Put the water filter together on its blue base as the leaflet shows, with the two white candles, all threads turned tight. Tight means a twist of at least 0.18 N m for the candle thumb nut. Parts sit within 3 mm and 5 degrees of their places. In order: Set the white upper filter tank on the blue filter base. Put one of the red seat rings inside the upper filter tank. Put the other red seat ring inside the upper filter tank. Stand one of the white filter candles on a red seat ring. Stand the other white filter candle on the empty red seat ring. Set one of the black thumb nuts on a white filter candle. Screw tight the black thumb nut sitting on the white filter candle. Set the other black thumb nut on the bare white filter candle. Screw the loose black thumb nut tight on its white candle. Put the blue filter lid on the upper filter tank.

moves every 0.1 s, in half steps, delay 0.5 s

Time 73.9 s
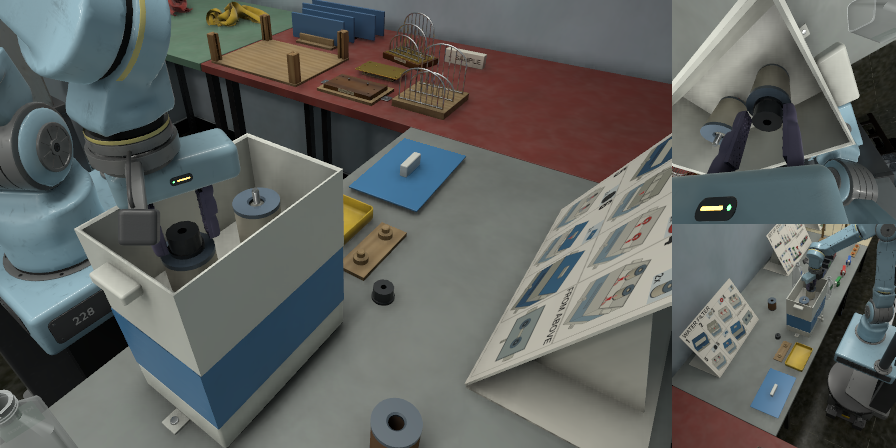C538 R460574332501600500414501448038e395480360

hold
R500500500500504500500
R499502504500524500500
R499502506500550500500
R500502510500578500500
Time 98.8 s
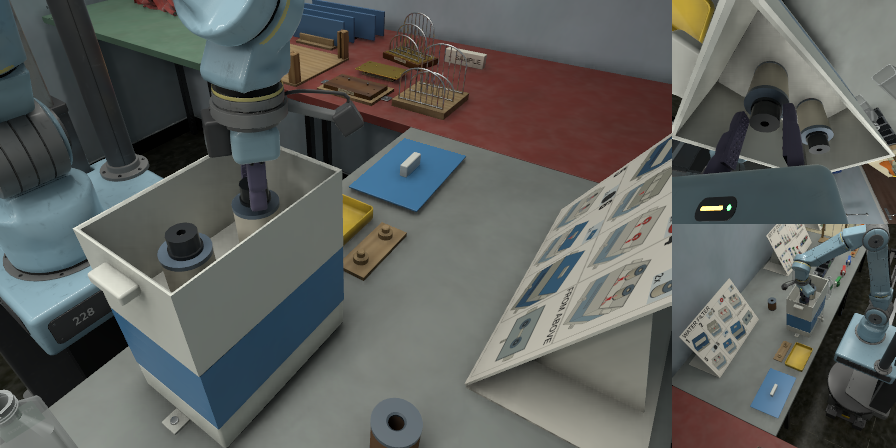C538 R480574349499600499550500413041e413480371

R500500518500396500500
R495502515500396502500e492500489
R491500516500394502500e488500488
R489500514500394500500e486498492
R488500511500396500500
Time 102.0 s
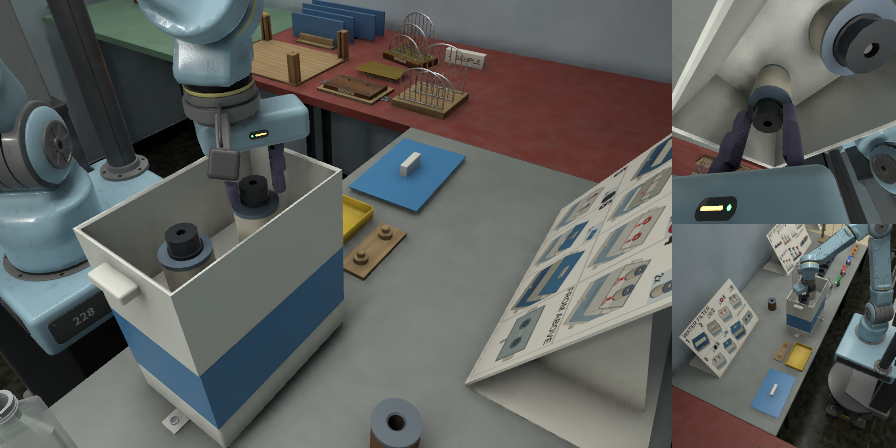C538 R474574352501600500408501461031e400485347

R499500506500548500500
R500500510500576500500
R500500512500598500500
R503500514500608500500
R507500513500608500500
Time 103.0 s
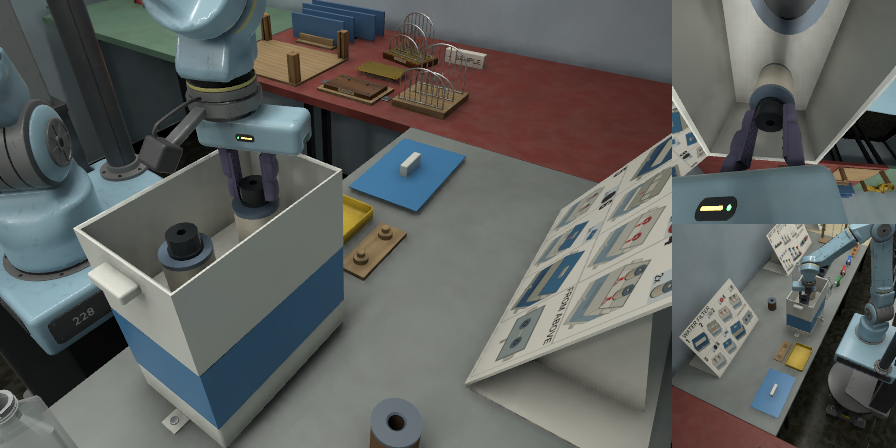C538 R474574355501600500410501544028e404481361

R516500499500604500500
R515500495500604500500
R515500493500602500500
R513500491500604500500
R512500488500604500500
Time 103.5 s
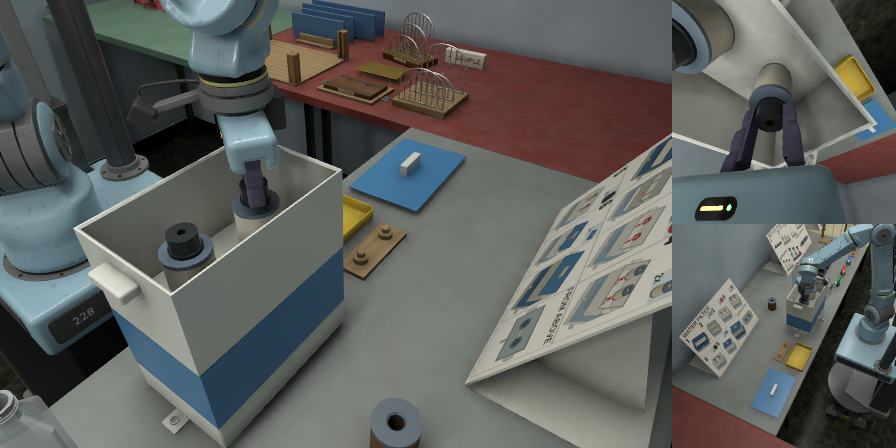C538 R477574357501600500488500599028e407480367

R509500486500604500500
R506500487500604500500
R503500485500604500500
R501500484500606500500
R497500484500608500500
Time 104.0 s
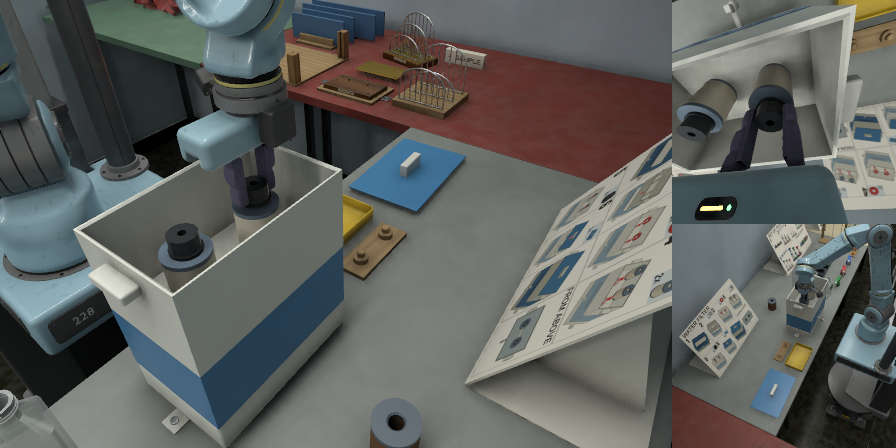C538 R480574356500600500576499565028e411480368

R495500485500608500500
R493500487500600500500
R492500491500578500500
R495500495500554500500
R497500496500530500500
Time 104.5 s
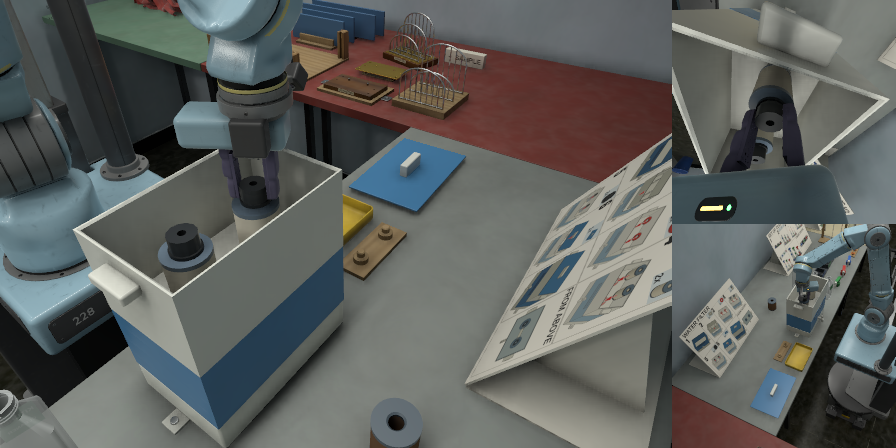C538 R481574352500600501596500471028e413480370

R498500498500512500512
hold
hold
R500500500500500500500
R502500498
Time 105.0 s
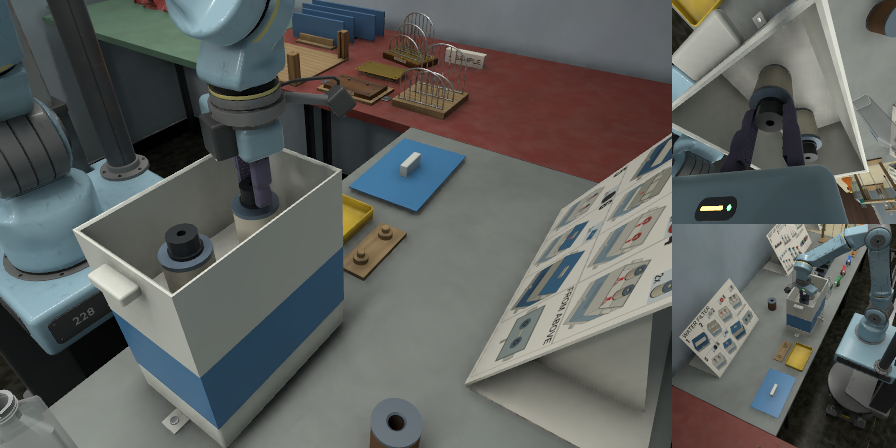C538 R479574350501600501552500414028e413480372

R503500495500496500500
R505500495500484500500e502502487
R508500498500462500500
R509500504500436500500
R509500513500412500500
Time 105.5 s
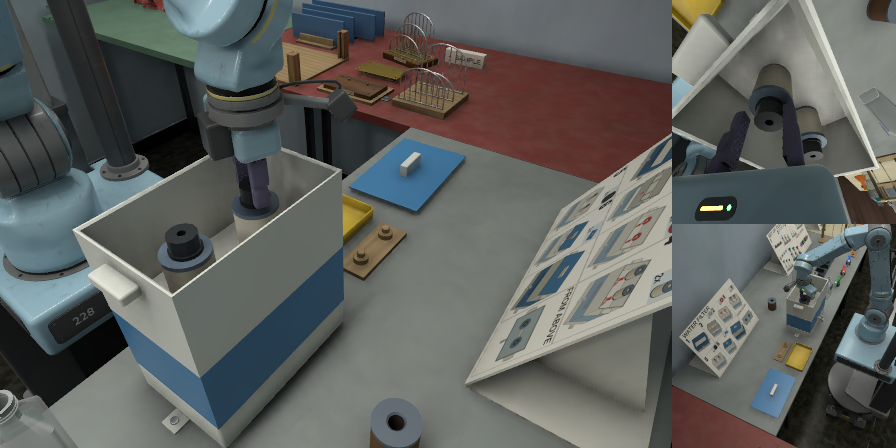C538 R479574350501600501549500413041e413480372

R507500515500398500500
R507500517500392500500
R503500518500392500500
R500500518500390500500e492502489
R496500519500392500500e490500490
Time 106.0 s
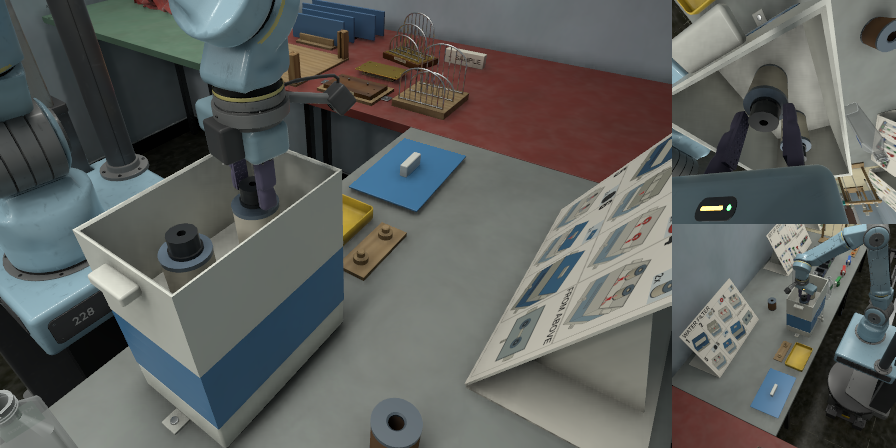C538 R481574350501600501578500437041e413480370

R493500516500394500500e489498494
R489500514500396500500e487498496
R486500511500396500500
R485500509500396500500
R485500505500398500500
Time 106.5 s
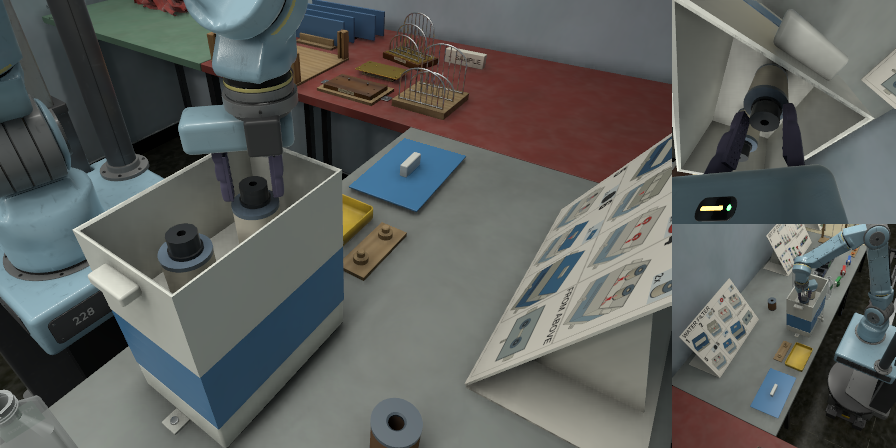C538 R482574355501600501594499533041e412481367

R484500501500400500500
R484500499500400500500e482498491
R483500497500400500500e481500487
R484500491500400500500e481500485
R486500491500398500500e484502479
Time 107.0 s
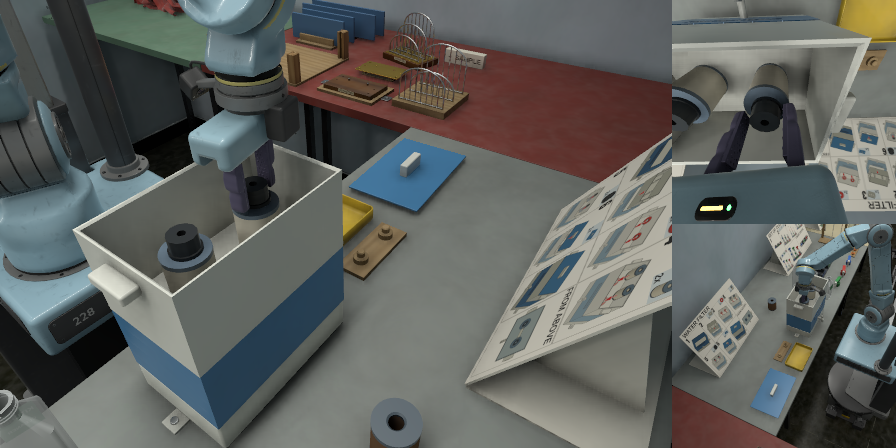C538 R479574358500600501524499597041e409480367

R489500488500396500500
R491500483502396500500
R495500483502394500500
R499500482500390500500
R502500481500388500500e487526431
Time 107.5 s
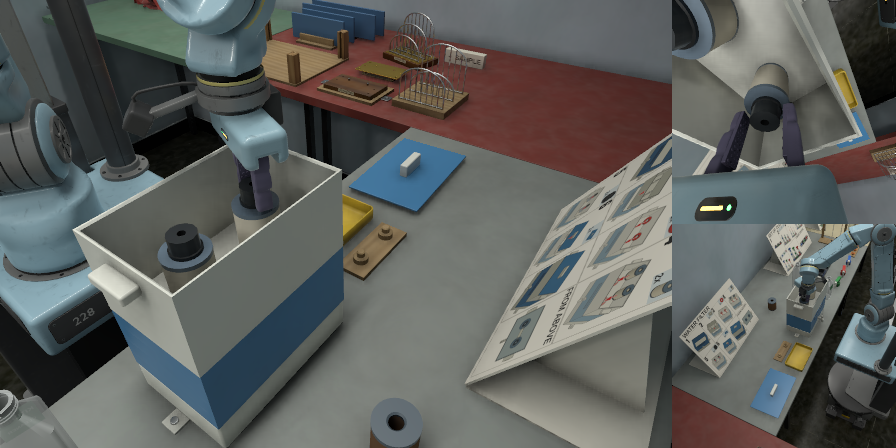C538 R474574357501600500435500576041e404480363

R504502481500386500500
R509502482500388500500
R512500489500404500500
R511500496502428500500
R506500499500460500500
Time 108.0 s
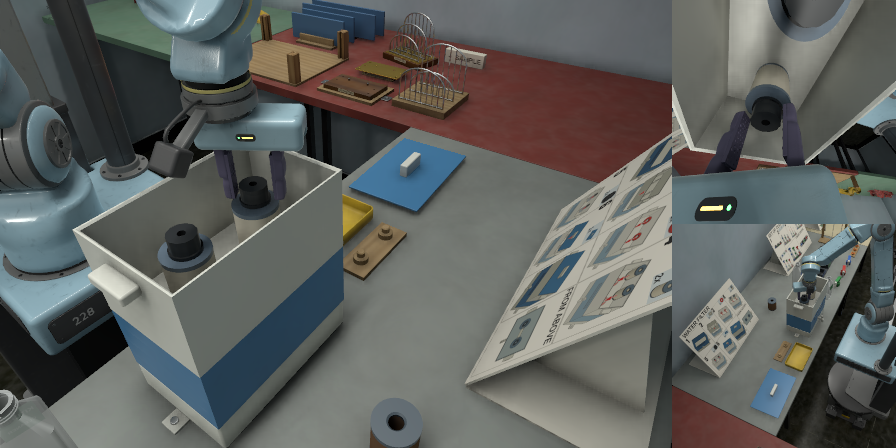C538 R473574353501600500401501485041e400484349

R502500500500486500500
hold
hold
R500500502500500500492
R503500504500500500485
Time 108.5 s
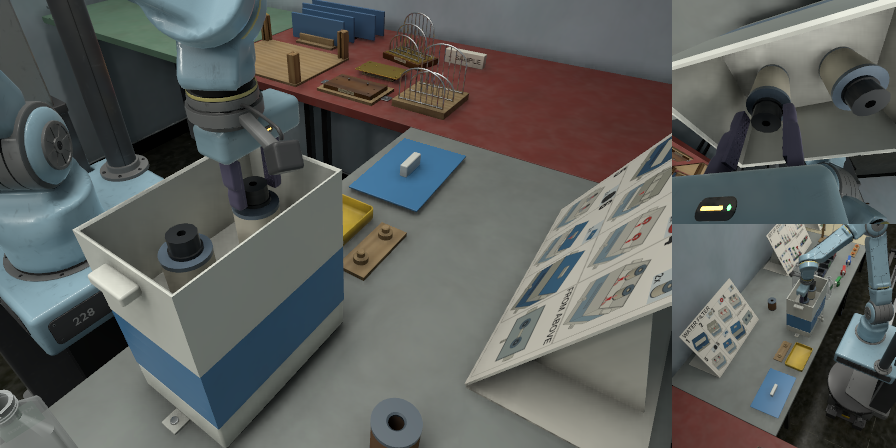C538 R475574350501600501447501415041e400491336

hold
hold
R500500500500500500494
hold
hold
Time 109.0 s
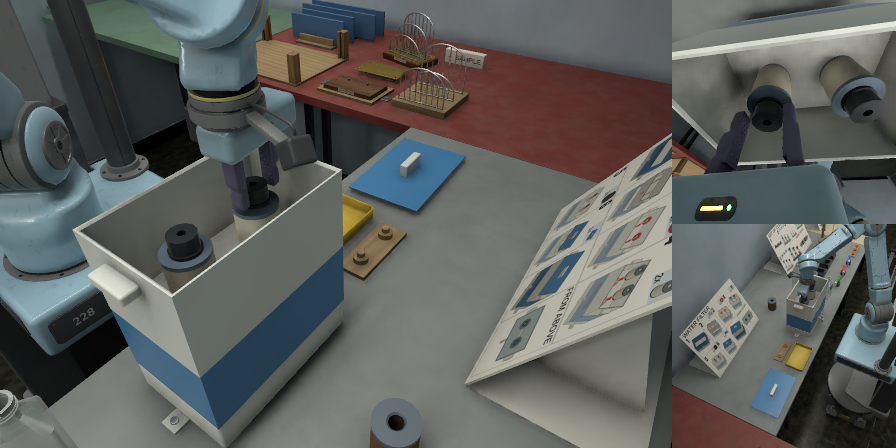C538 R475574350501600501449501414035e400491336

R500500500500504500500
R498500500500526500500
R494502503500552500500
R493502507500580500500
R494502511500602500500
